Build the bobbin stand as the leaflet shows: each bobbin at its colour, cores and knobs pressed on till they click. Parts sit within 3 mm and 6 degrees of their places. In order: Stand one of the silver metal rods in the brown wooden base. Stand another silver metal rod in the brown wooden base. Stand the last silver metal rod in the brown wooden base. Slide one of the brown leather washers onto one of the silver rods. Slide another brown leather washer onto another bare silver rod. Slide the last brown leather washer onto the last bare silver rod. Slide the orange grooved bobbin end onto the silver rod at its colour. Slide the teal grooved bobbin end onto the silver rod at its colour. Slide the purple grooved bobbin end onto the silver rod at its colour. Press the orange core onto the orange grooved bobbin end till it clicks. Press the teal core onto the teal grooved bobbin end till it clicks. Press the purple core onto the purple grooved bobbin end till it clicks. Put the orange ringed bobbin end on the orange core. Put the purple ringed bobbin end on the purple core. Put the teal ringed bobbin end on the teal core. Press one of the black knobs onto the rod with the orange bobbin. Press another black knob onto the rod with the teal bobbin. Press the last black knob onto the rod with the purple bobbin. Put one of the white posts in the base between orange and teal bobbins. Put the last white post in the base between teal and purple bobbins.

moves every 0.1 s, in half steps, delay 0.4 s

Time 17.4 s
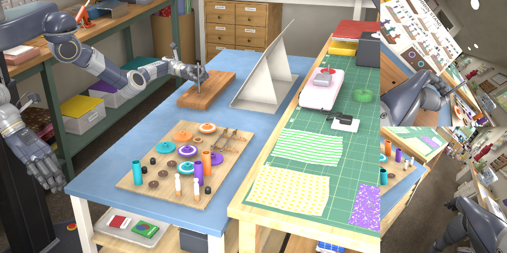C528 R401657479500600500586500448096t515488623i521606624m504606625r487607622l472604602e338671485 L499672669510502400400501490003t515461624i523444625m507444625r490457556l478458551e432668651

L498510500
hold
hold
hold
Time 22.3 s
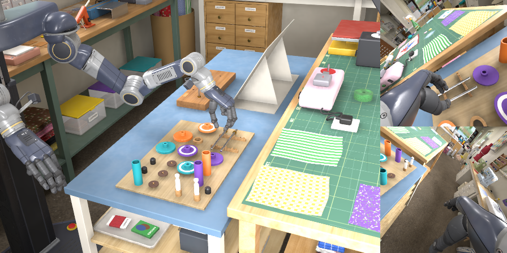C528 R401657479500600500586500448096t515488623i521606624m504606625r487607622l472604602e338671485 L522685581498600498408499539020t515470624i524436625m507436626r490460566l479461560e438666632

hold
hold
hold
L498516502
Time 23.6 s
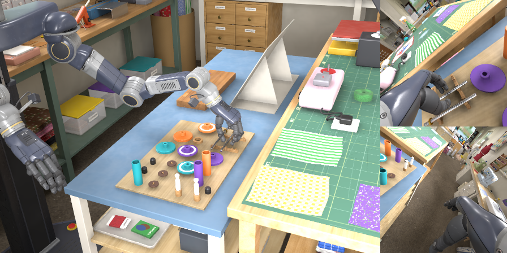C528 R401657479500600500586500448096t515488623i521606624m504606625r487607622l472604602e338671485 L523694578500600500409500541020t515470624i524436625m507436626r490460566l479461560e438667630

Lt500495500i500504500m500504500
Lt500495500i500504500m500505500
Lt500495500i500504500m500505500
Lt500500499i500505500m500500499
Lt500500499i500505500m500500499
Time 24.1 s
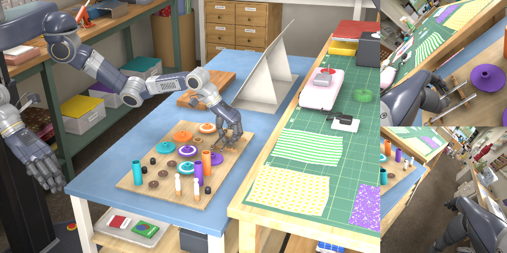C528 R401657479500600500586500448096t515488623i521606624m504606625r487607622l472604602e338671485 L523694579500600500409500541010t515466624i524440625m506442625r490460566l479461560e437667630

Lt500494498i499501499m500504498
Lt501487497i498503498m499508498r500499498l500499498
Lt502481494i498506497m499510496r500500497l501500497
Lt502481494i499508497m499510496r500500497l501500497
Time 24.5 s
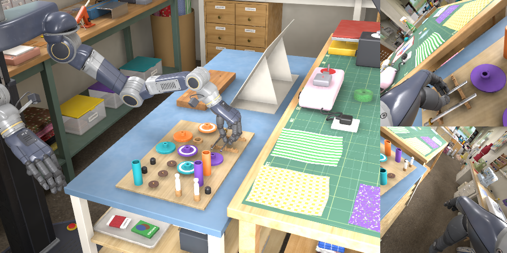C528 R401657479500600500586500448096t515488623i521606624m504606625r487607622l472604602e338671485 L523693579500600500409500541006t515464624i524444626m506443625r490460566l479461560e438667630

Li499508497r500500497l501500497
Lt502483494r500500497
Lr500500497l500500498
Lm499511495r500500497l500500498
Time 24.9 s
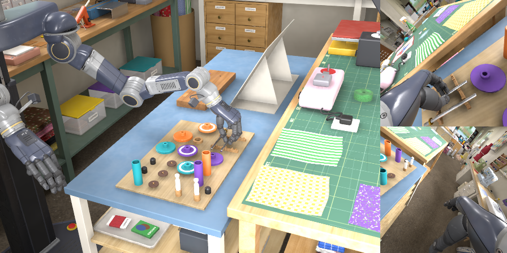C528 R401657479500600500586500448096t515488623i521606624m504606625r487607622l472604602e338671485 L523693579500600500409500541003t515461624i524444625m506444626r490460563l479461557e437667630

L498498500
L498488500r500499498l500499498
L498476502
L498462502
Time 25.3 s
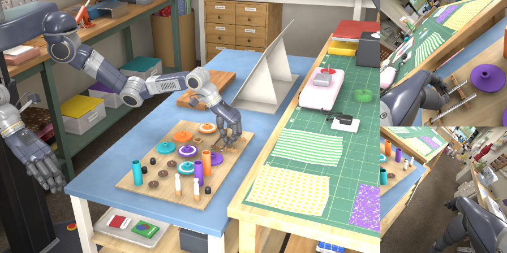C528 R401657479500600500586500448096t515488623i521606624m504606625r487607622l472604602e338671485 L523693579500600500409500541002t515461625i524444625m506444626r490460560l479461554e437667630

L498456502m500510495r499499499l500499499
L498458500
L498466500
L498480500t501483493r500499499l500499499
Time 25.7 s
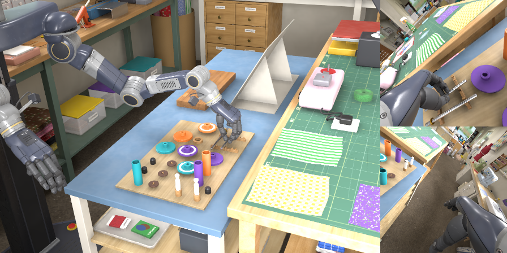C528 R401657479500600500586500448096t515488623i521606624m504606625r487607622l472604602e338671485 L523690579500600500409500541002t515461625i524444625m506444626r490459558l479460552e439666630

hold
hold
hold
L497482518494496502500
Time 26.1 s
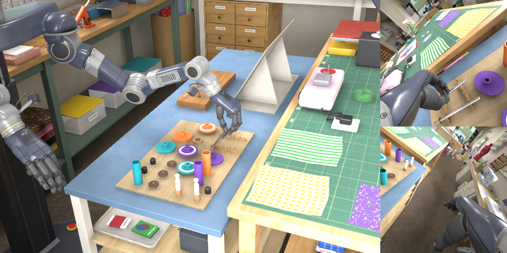C528 R401657479500600500586500448096t515488623i521606624m504606625r487607622l472604602e338671485 L523682579500600500409500541002t515461625i524444625m507444626r490458557l478459551e441663629

L496466538488490505500
L494454560482486507500
L492448574475482509500e498498538
L489446582471480510500
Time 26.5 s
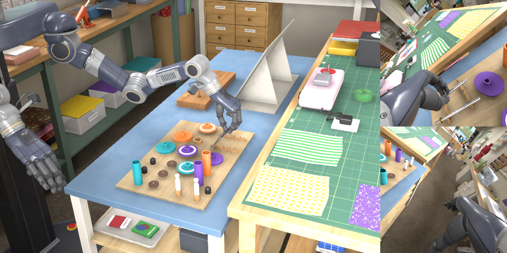C528 R401657479500600500586500448096t515488623i521606624m504606625r487607622l472604602e338671485 L523681580499600498408500540002t515461624i524444625m507444626r490458556l478458551e441663630

L491444584471480510500
L491444584471480508500
L489446584470480506500
L487448583470480504500
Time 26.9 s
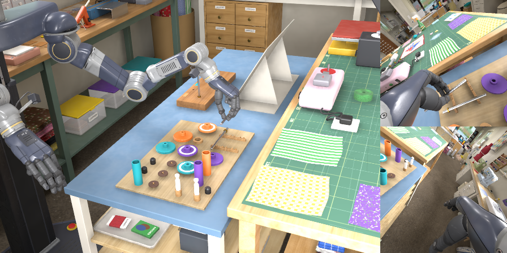C528 R401657479500600500586500448096t515488623i521606624m504606625r487607622l472604602e338671485 L522672592495599484404500530002t515461624i524444625m507444626r490458556l478458551e440663637

L489452586470480504500
L489458584470480502500
L487464583470480502500
L487472583470482500500
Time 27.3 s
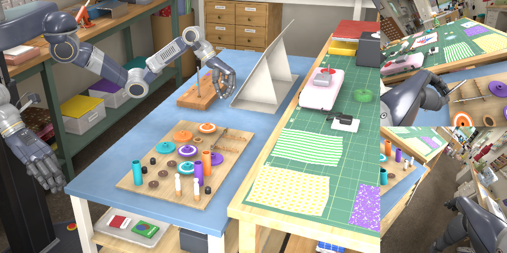C528 R401657479500600500586500448096t515488623i521606624m504606625r487607622l472604602e338671485 L520660609494592461401500515002t515461624i524444625m507444626r490458556l478458551e438663644

L487478583470480500500
L487486581470480498500
L485492581470480496500
L485498581470480496500
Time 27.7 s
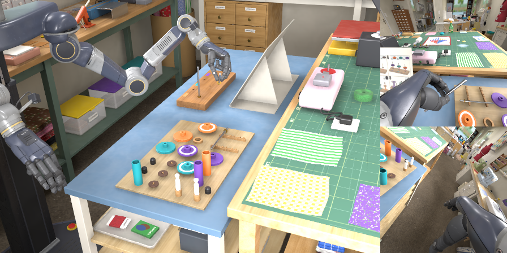C528 R401657479500600500586500448096t515488623i521606624m504606625r487607622l472604602e338671485 L518651627501580440400500499002t515461624i524444625m507444626r490458556l478458551e436664650

L485504581470480494500e475518517
L487512579470480492500e471520514
L485520579470480492500e474522506
L485524579470480492500
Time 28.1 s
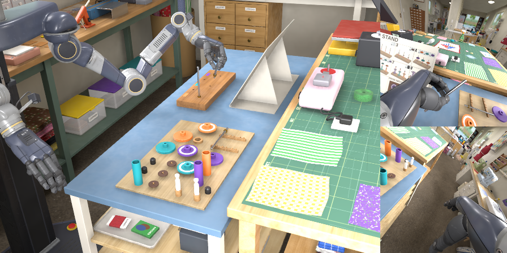C528 R401657479500600500586500448096t515488623i521606624m504606625r487607622l472604602e338671485 L516648644512564424401500484002t515461624i524444625m507444626r490458556l478458551e431667653

L485530579473480490500
L485532579473480488500
L485534579473478488500
L485536577473478486500
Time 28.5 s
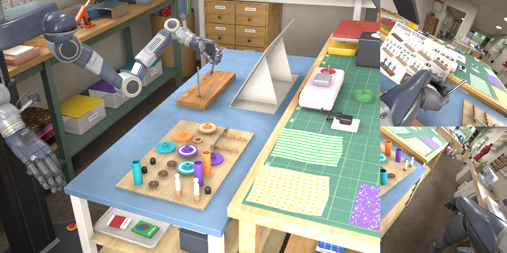C528 R401657479500600500586500448096t515488623i521606624m504606625r487607622l472604602e338671485 L514651662527545415405500469002t515461624i524444625m507444626r490458556l478458551e425672655

L486536575473480484500
L488536573475480485500
L488538567477482487500
L491540546484488491500
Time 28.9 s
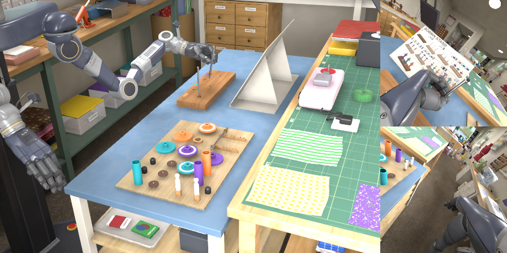C528 R401657479500600500586500448096t515488623i521606624m504606625r487607622l472604602e338671485 L512658679544523413411500455002t515461624i524444625m507444626r490458556l478458551e421676655

L495538522494494496500
L496522506498498498500
L496506500
hold
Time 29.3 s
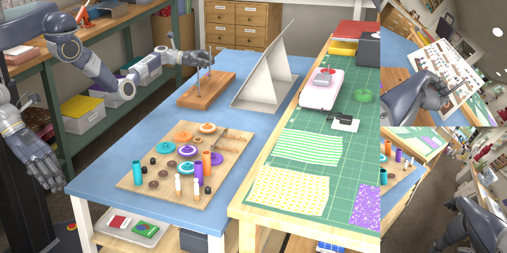C528 R401657479500600500586500448096t515488623i521606624m504606625r487607622l472604602e338671485 L510667695557501418418500443002t515461624i524444625m507444626r490458556l478458551e419676656

hold
hold
hold
hold
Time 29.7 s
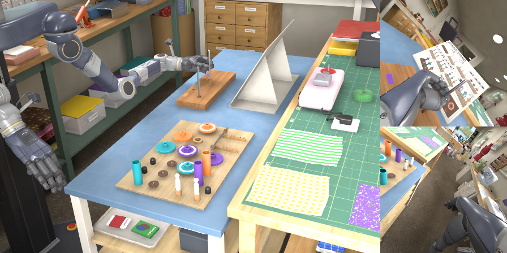C528 R401657479500600500586500448096t515488623i521606624m504606625r487607622l472604602e338671485 L510670696558500419419500442002t515461624i524444625m507444626r490458556l478458551e419676657

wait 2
L498498496506500498500
L500498496510500499500
L500502496
L498504498504500498500
L498508500
L498508500
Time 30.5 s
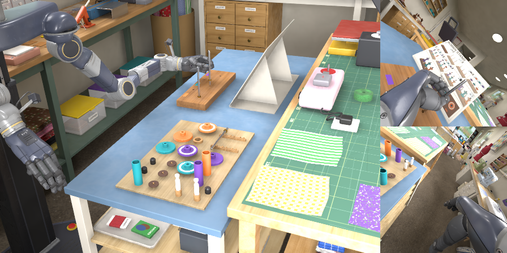C528 R401657479500600500586500448096t515488623i521606624m504606625r487607622l472604602e338671485 L510670696558503419419503442002t515461624i524444625m507444626r490458556l478458551e419676656

L496504500t501484494r500499499
hold
hold
L498498500
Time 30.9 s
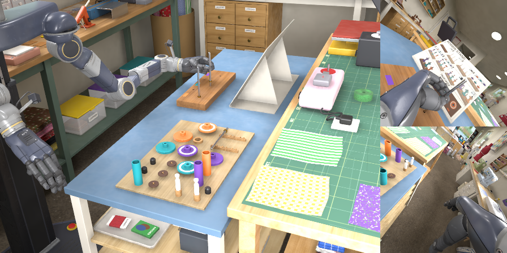C528 R401657479500600500586500448096t515488623i521606624m504606625r487607622l472604602e338671485 L510672696558504419419504442002t515461624i524444625m507444626r490458556l478458551e419676657

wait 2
L498506500
L498516500
L496520500
L496516500
L498510498
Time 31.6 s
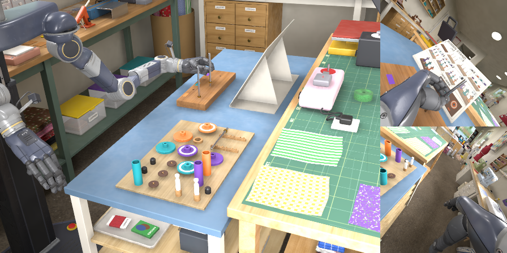C528 R401657479500600500586500448096t515488623i521606624m504606625r487607622l472604602e338671485 L510673696558504419419504442002t515462624i524444625m507444626r490457556l478458551e419676657

hold
hold
hold
Lt500492497i499504498m499505497
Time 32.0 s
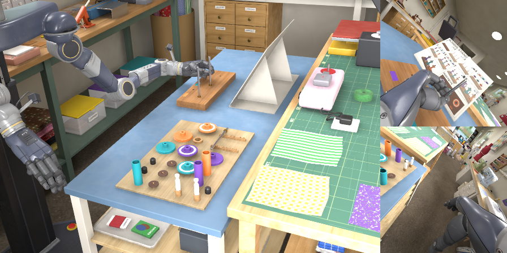C528 R401657479500600500586500448096t515488623i521606624m504606625r487607622l472604602e338671485 L510677696558504419419504442002t515461624i524444625m507444626r490457556l478458551e419676657

Lt499500500i500501500m500501500
Lt500501500i500498500m500498500
Lt500502500i500497500m500497500
Lt500503500i500496500m500496500
Lt500508500i500493500m500492500r500501502l500501501
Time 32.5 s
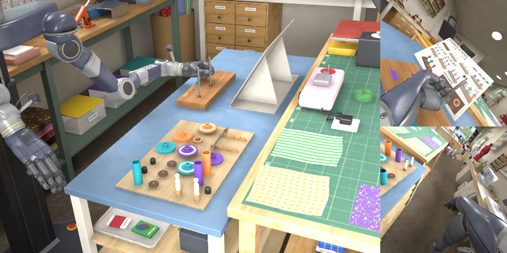C528 R401657479500600500586500448096t515488623i521606624m504606625r487607622l472604602e338671485 L510677695558504419419504442005t515463625i524443625m506444626r490457556l478458551e419676657

Lt500506500i500495500m500494499r500502506l501503503
Lr500501504l500501504
Lr500503504l500500504
Lr500501505l501501504
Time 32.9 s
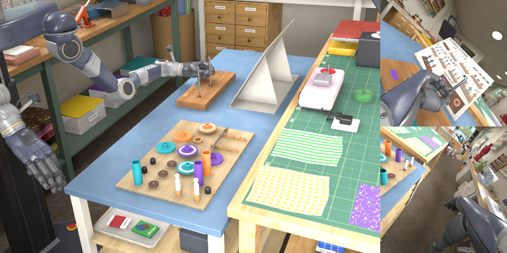C528 R401657479500600500586500448096t515488623i521606624m504606625r487607622l472604602e338671485 L510677695558504419419504442013t515467625i524438625m507439626r490457556l478458551e419676657

Ll501501504
Lr500499503l501501503
L489492509
L476482527r500500501l500500501
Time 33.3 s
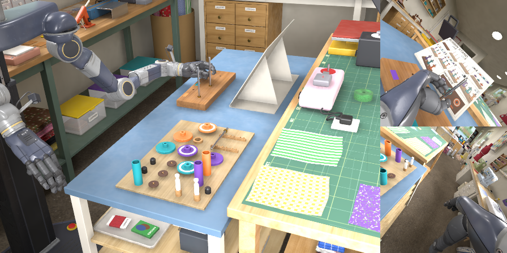C528 R401657479500600500586500448096t515488623i521606624m504606625r487607622l472604602e338671485 L510677695558504419419504442020t515470625i524436625m506435625r490461563l479460557e419676657

L458472534504502504500
L436464524512510509500
L428464500519516513500
L434474470525518516500
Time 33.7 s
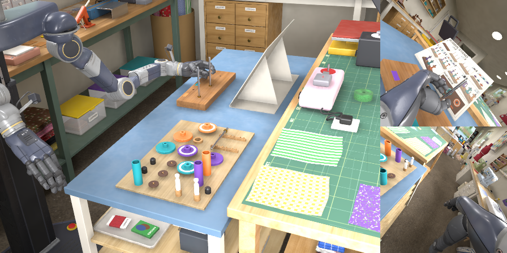C528 R401657479500600500586500448096t515488623i521606624m504606625r487607622l472604602e338671485 L507675699558504419418504442020t515470625i524436625m506435625r490460566l479461559e418676658

L441482448527520516500
L445486441527522514500
L445488439527522514500
L447488439529522512500
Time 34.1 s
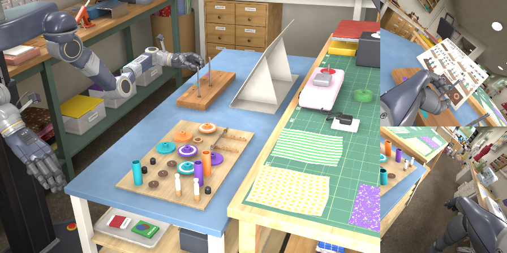C528 R401657479500600500586500448096t515488623i521606624m504606625r487607622l472604602e338671485 L494670698549520415413503450020t515470625i524436625m506435625r490460566l479461559e414677661

L452488435529522510500e481514491
L460490432529522510500
L470494426529522510500
L480496423530524508500
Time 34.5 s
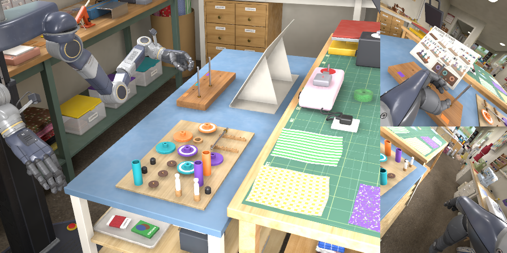C528 R401657479500600500586500448096t515488623i521606624m504606625r487607622l472604602e338671485 L482668685533542416407503464020t515470625i524436625m506435625r490460566l479461559e410681657

L491498417530522506500
L499502414530522506500
L509506408530522504500
L518508405530522502500
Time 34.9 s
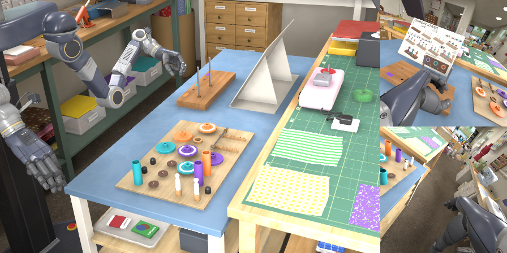C528 R401657479500600500586500448096t515488623i521606624m504606625r487607622l472604602e338671485 L475668670517563424402502480020t515470625i524436625m506435625r490460566l479461559e407683654

L528510401530520502500
L536512400530520500500
L542516398528520498500
L548516401526518498500
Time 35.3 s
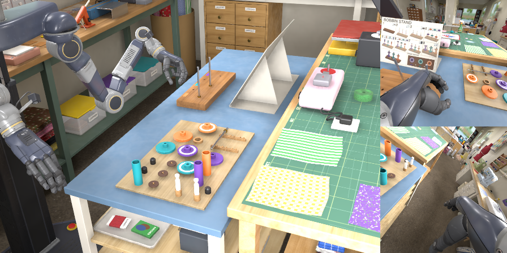C528 R401657479500600500586500448096t515488623i521606624m504606625r487607622l472604602e338671485 L477670651503579439400502497020t515470625i524436625m506435625r490460566l479461559e408685649

L552518405526516498500
L554518407524516495500e533486488
L554518405522516495500
L556520407522514493500
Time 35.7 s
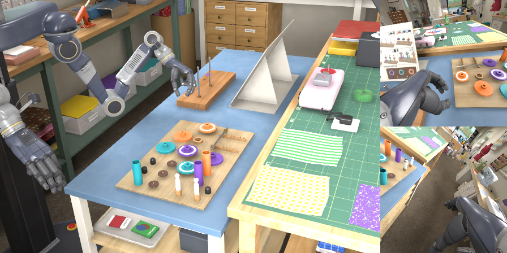C528 R401657479500600500586500448096t515488623i521606624m504606625r487607622l472604602e338671485 L486674629496590458401501512020t515470625i524436625m506435625r490460566l479461559e412685644

L556520407522514493500
L556520407522516493500
L553518409523516491500
L551518411523514491500
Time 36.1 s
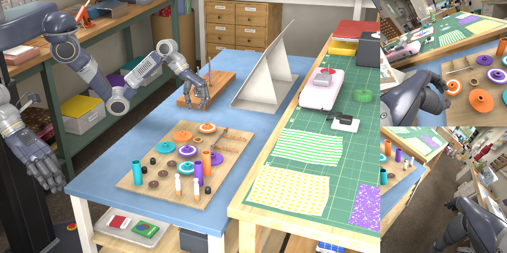C528 R401657479500600500586500448096t515488623i521606624m504606625r487607622l472604602e338671485 L499678609494597476403500524020t515470625i524436625m506435625r490460566l479461559e420681641

L542518424519512491500
L531518448512508493500
L518512473506504496500
L507504490500502498500
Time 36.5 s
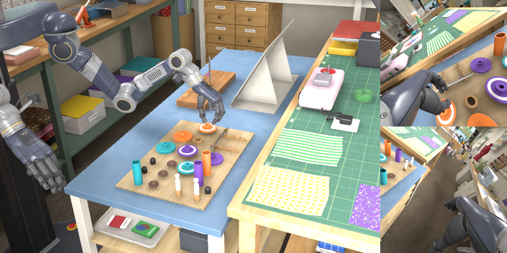C528 R401657479500600500586500448096t515488623i521606624m504606625r487607622l472604602e338671485 L511683590497600494407499536020t515470625i524436625m506435625r490460566l479461559e431674634

hold
hold
hold
hold
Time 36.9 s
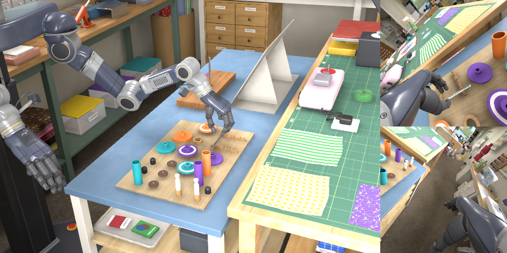C528 R401657479500600500586500448096t515488623i521606624m504606625r487607622l472604602e338671485 L516686582500600500408500540020t515470625i524436625m506435625r490460566l479461559e434671630

L498516500500502500500
L496532500
L496536502
L498528502
L498516502
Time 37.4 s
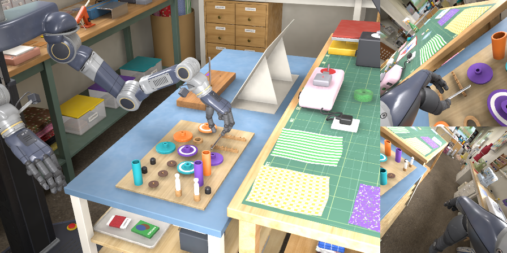C528 R401657479500600500586500448096t515488623i521606624m504606625r487607622l472604602e338671485 L516686582500600500408500540020t515470625i524436625m506435625r490460566l479461559e434671630

L498504500
hold
Lt500495500i500504500m500504500
Lm500505500
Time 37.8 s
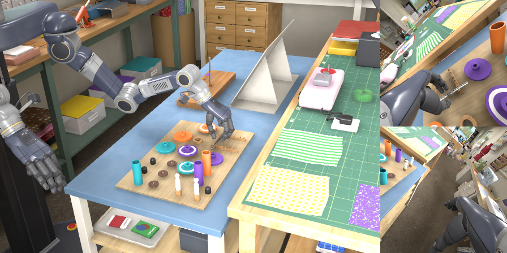C528 R401657479500600500586500448096t515488623i521606624m504606625r487607622l472604602e338671485 L515693582500600500409500541020t515470625i524436625m506435625r490460566l479461559e431674630

Lt500495500i500505500m500505500
Lt500495500i500505500m500505500
Lt500495500i500505500m500505500
Lt500495500i500505500m500505500
Lt500499500i500502500m500501500
